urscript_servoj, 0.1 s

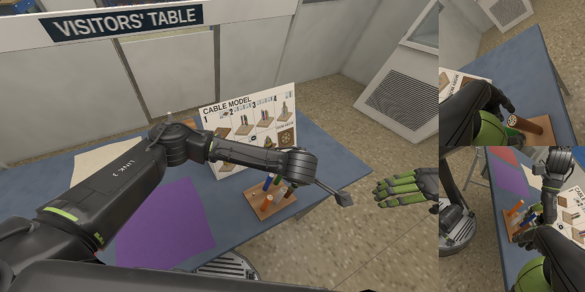R joints 48 105 -58 102 136 -79 -94, 280 -452 1001, 0 0 -100, 9 100 0, 96, tips 15 -12 123, 21 106 124, 4 106 125, -13 107 122, -28 104 102. L joints 75 -10 -93 91 42 -74 66, 368 -228 914, 0 1 -100, -76 65 1, 21, tips 15 -22 124, 15 -72 125, 6 -43 74, -10 -40 66, -21 -39 59. Torso joints 440. Base. Head 5 50. Camera 98 2 1405, 64 6 -77, 9 -100 0
servoj([0.8357, 1.8406, -1.0165, 1.7823, 2.3753, -1.3731, -1.6323]) # right
rq_move(0) # right
set_thumb([0.015, -0.012, 0.123]) # right
set_index([0.021, 0.106, 0.124]) # right
set_middle([0.004, 0.106, 0.125]) # right
set_ring([-0.013, 0.107, 0.122]) # right
set_little([-0.028, 0.104, 0.102]) # right
servoj([1.3014, -0.1757, -1.6204, 1.5934, 0.7252, -1.2852, 1.1563]) # left
rq_move(200) # left
set_thumb([0.015, -0.022, 0.124]) # left
set_index([0.015, -0.072, 0.125]) # left
set_middle([0.006, -0.043, 0.074]) # left
set_ring([-0.010, -0.040, 0.066]) # left
set_little([-0.021, -0.039, 0.059]) # left
set_torso([0.440])
set_base([0.000, 0.000, 0.0000])
set_head([0.0871, 0.8721])

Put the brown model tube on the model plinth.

rq_move(215) # left
set_thumb([0.015, -0.026, 0.124]) # left
set_index([0.015, -0.068, 0.125]) # left
set_middle([0.005, -0.043, 0.074]) # left
set_ring([-0.010, -0.040, 0.067]) # left
set_head([0.0860, 0.8719])
